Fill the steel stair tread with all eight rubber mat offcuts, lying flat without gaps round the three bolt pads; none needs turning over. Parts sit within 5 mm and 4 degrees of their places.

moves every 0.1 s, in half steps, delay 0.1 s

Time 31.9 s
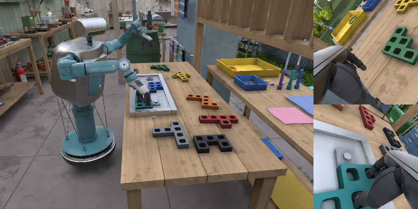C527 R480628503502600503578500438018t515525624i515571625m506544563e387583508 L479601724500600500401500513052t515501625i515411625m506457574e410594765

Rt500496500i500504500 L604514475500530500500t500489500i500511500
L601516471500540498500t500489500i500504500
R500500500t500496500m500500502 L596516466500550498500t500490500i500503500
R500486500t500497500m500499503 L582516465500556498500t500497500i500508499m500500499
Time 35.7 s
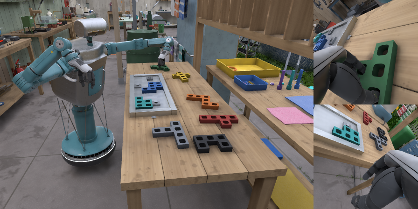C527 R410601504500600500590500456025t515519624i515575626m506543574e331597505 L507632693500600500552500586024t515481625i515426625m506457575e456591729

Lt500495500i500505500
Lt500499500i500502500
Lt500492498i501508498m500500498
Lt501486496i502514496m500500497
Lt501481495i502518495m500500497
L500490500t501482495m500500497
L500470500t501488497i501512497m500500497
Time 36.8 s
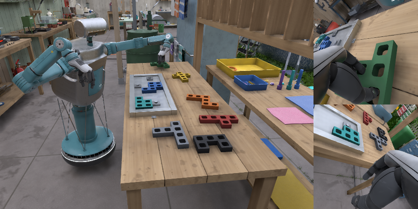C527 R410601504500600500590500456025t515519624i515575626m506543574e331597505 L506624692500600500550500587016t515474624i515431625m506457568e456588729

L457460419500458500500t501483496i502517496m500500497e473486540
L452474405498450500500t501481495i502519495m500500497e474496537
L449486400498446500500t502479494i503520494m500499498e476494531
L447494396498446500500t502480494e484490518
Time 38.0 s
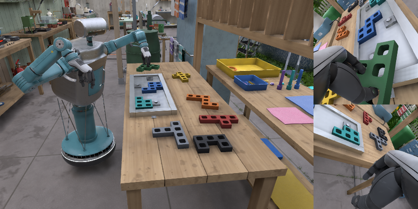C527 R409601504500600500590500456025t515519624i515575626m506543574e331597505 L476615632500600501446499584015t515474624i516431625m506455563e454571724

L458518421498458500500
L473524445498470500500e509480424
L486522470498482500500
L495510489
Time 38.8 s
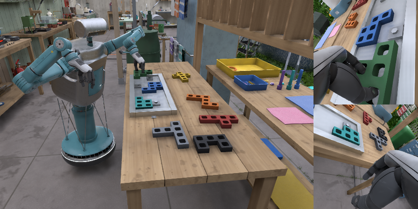C527 R410601504500600500590500456025t515519624i515575626m506543574e331597505 L467620614500600500421500562015t515474624i516431625m506455563e459564702

L501512504498496496500
L501514504
L500512502
L500510500
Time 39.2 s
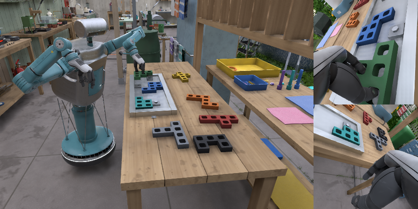C527 R410601504500600500590500456025t515519624i515575626m506543574e331597505 L467622614502600499420502560015t515474624i516431625m506455563e459565702

L500510500
L500512500
L500516500
L498518500
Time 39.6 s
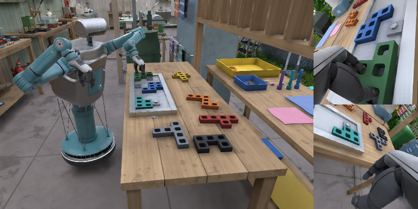C527 R410601504500600500590500456025t515519624i515575626m506543574e331597505 L467625614502600499420502560015t515474624i516431625m506455563e460566702

L498516500
L500508500t503480494
hold
hold
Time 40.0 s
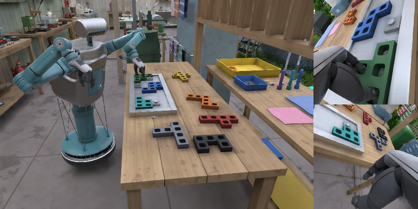C527 R410601504500600500590500456025t515519624i515575626m506543574e331597505 L467628614501600499420502560015t515474624i516431625m506455563e460568701

L500500500t501490498i501510498
Lt499500500i500501500
Lt499501500i500499500
Lt500501500i500499500
Lt500502500i500498500
Lt500503500i500497500
Lt500507500i500495500m500501504
Lm500501506
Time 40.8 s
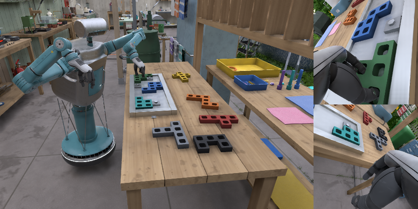C527 R410601504500600500590500456025t515519624i515575626m506543574e331597505 L467628614502600499420502560020t516477625i516428626m506455563e460568701

Lt500503500i500499500m500500507
Li499500500m500500506
L500490500m500500505
L500470500m500500504
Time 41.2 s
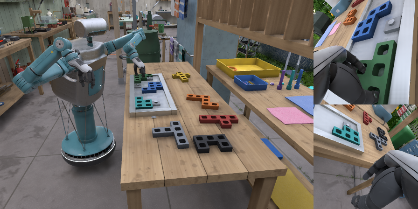C527 R410601504500600500590500456025t515519624i515575626m506543574e331597505 L467628614502600499420502560027t516482625i516425626m506456570e460568701

L500454500e489474505
L500450500m500500501e486470504
L500450500
L500450500
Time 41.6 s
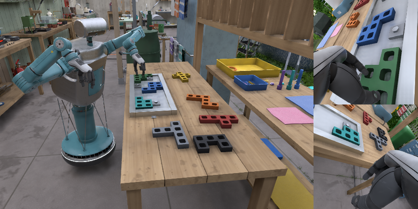C527 R409601504500600500590500456025t515519624i515575626m506543574e331597505 L467620614502600499420502560026t516482625i515424626m506456574e458564702

L500460500
hold
L500496500
hold
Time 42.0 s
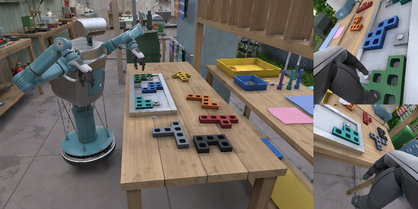C527 R409601504500600500590500456025t515519624i515575626m506543574e331597506 L467612614502600499420502560026t516482625i515424626m506456574e457560703

hold
B501498500
B503494500
B506489500
B510484500
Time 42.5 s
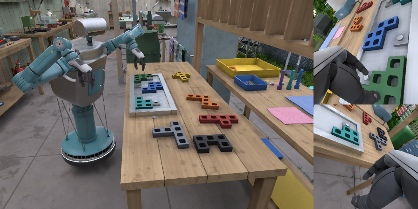C527 R410601502500600500590500456025t515519624i515575626m506543574e331597503 L468612613502600499420502560026t516482625i515424626m506456574e457560700

B514478500
B517472500
R500502498 B519467500
B521463500
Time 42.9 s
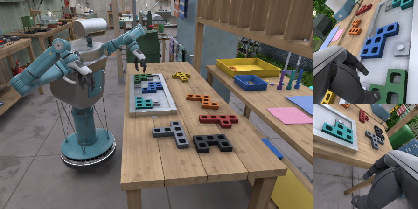C527 R413601493500600500590500456025t515519624i515575626m506543574e334597494 L470612603502600499420502560026t516482625i515424626m506456574e460561691

B524459500
B527455500
B529451500
B531448500
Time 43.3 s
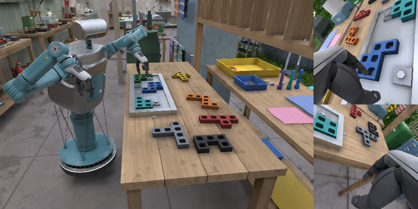C527 R418601469500600500590500456025t515519624i515575626m506543574e341597467 L476612579502600499420502560026t516482625i515424626m506456574e467561664

B533445500
B534443500
B535441500
B536440500
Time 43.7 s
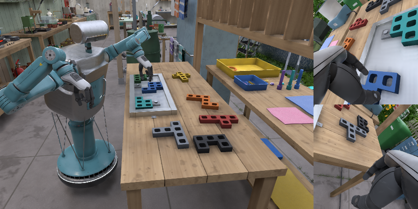C527 R425601445500600500590500456025t515519624i515575626m506543574e346597446 L483612555502600499420502560026t516482625i515424626m506456574e472561643

B536439500
B536438500
B536439500
B536440500
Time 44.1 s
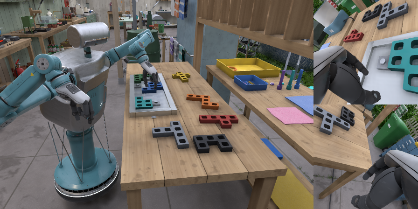C527 R433601414500600500590500456025t515519624i515575626m506543574e354597415 L491612524502600499420502560026t516482625i515424626m506456574e480561613

B535441500
B534443500
B533445500
B531448500
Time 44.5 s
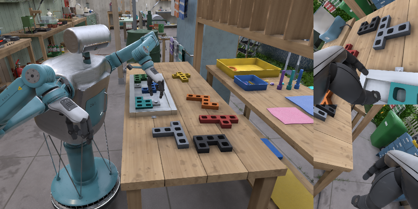C527 R440601384500600500590500456025t515519624i515575626m506543574e362597386 L498612494502600499420502560026t516482625i515424626m506456574e488560583

B529452500
B526455500
B524459500
B522463500
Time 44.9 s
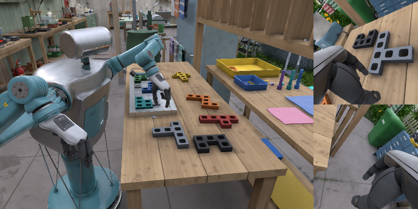C527 R447601360500600500590500456025t515519624i515575626m506543574e368597361 L505612470501600499420502560026t516482625i515424626m506456574e494560558

B519468500
B516474500
B513479500
L500500502 B509484500
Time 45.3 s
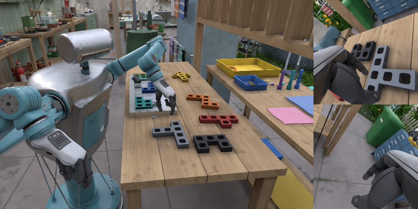C527 R451601343500600500590500456025t515519624i515575626m506543574e373597345 L509612453502600499420502560026t516482625i515424626m506456574e499560542

B506489500
hold
hold
hold
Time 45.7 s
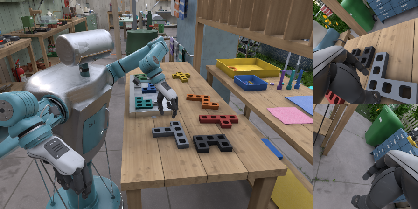C527 R453601337500600500590500456025t515519624i515575626m506543574e374597339 L511612447502600499420502560026t516482625i515424626m506456574e500561536

hold
hold
L511500495
L525500489
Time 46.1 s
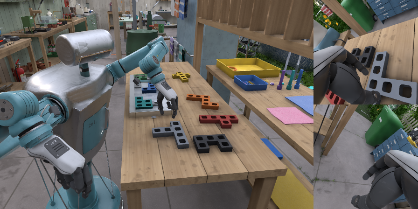C527 R453601338500600500590500456025t515519624i515575626m506543574e374597339 L511612448502600499420502560026t516482625i515424626m506456574e500561536

L548504478500502500500
L566504467
L578504462500502500500
L582504459500504500500e511518458
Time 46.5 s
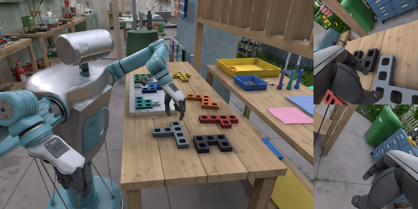C527 R453601338500600500590500456025t515519624i515575626m506543574e374597339 L520612443501600499421501561026t516482625i515424626m506456574e502563533

L584504461e508516453
L586506461500502500500e507520447
L586514459500502500500
L584522459500502500500
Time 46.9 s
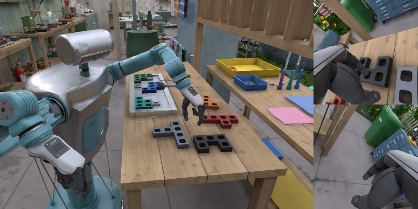C527 R453601338500600500590500456025t515519624i515575626m506543574e374597339 L538613435500600500422500563026t516482625i515424626m506456574e504568523

L580528462500502500500
L574532464
L555534473500502498500
L534530482
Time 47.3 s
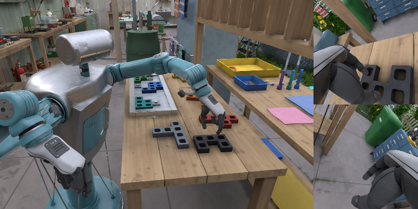C527 R453601338500600500590500456025t515519624i515575626m506543574e374597339 L555619427499600501423499564026t516482625i515424626m506456574e504576508

L517516490
hold
hold
hold
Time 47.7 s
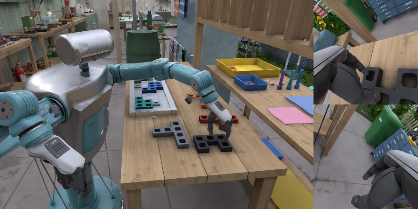C527 R453601338500600500590500456025t515519624i515575626m506543574e374597339 L559623425500600501423500564026t516482625i515424626m506456574e504580502

L502514502
L502528504
L500534502
L500530500e501508506
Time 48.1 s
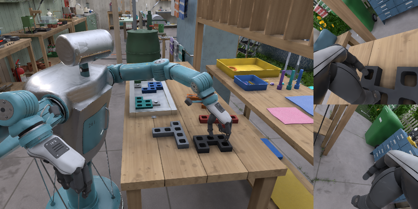C527 R453601338500600500590500456025t515519624i515575626m506543574e374597339 L560626425500600500423500564026t516482625i515424626m506456574e504582503

L500526500
L500520500
L500514500
hold
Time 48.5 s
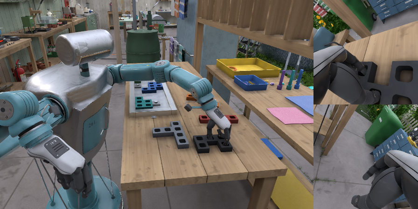C527 R453601338500600500590500456025t515519624i515575626m506543574e374597339 L560632425500600500423500564026t516482625i515424626m506456574e505583504

hold
hold
Lt499495500i500506500
hold
Lt500495500i500506500
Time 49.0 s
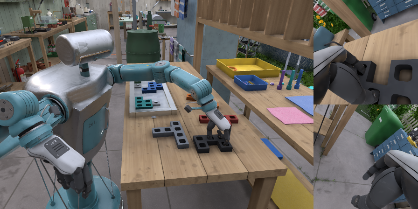C527 R453601338500600500590500456025t515519624i515575626m506543574e374597339 L560632425500600500423500564023t515479625i515427626m506456574e505584504

Lt500495500i500506500
Lt500499500i500502500
Lt501494498i501508498m500500499
Lt501490498i502511497m500500497
hold
L500488500t501489498i501510498m500500497
L500470500m500500497
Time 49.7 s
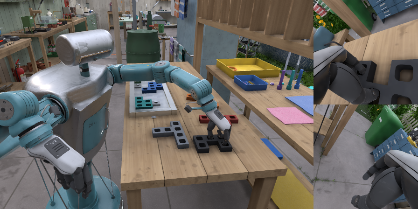C527 R453601338500600500590500456025t515519624i515575626m506543574e374597339 L560632425500600500423500564017t515476624i516432625m506456571e505584504

L497450504498504500500m500500497
L491438511498508500500m500500497
L480438531500516500500t501487497i502512497m500500497
L462448551500528500500t501485496i502514496m500500497e510470579
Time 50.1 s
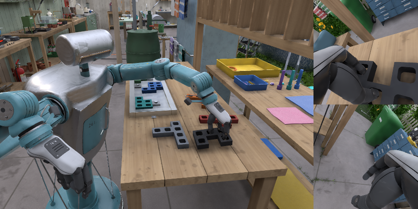C527 R453601338500600500590500456025t515519624i515575626m506543574e374597339 L559624426500600500425500566017t515476624i515432626m506456568e505580506

L451462573500538500500t501483496i502516496m500500497e511480605
L440474586500546502500t501482496i502518495m500500497e507496616
L437488591500550502500t502480495i503520494m500499498e502510613
L435494593500552502500t502479494i503520493e494518610
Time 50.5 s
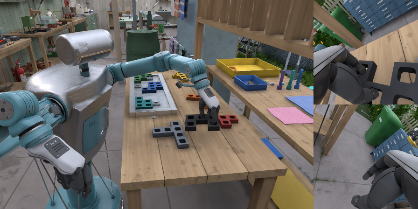C527 R453601338500600500590500456025t515519624i515575626m506543574e374597339 L549615440501600500445501583016t515476624i515433625m507456564e507576526

L433500593502552502500e488526600
L435500593502552502500e483522589
L435500591500552502500
L435500591500552502500
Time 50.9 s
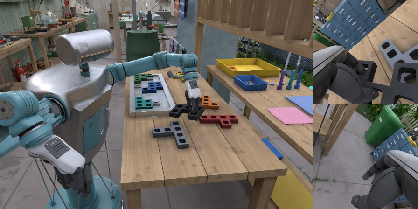C527 R453601338500600500590500456025t515519624i515575626m506543574e374597339 L535614460501600500479500598016t515476624i515433625m507455563e504580548

L435502593502552502500
L435502593502550502500
L435500591502550504500
L435500591502552504500e465508555
